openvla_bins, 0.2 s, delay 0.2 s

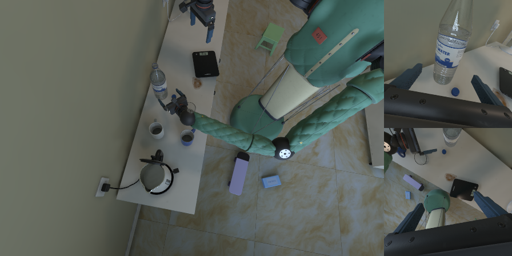R 38 -434 820, -4 32 95, -57 -79 24, 110. L -134 -186 1064, -55 -63 55, 82 -53 22, 110. Camera 1099, 5 -32 -95

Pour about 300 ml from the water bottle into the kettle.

128 128 128 128 128 128 255 119 117 135 128 128 128 255
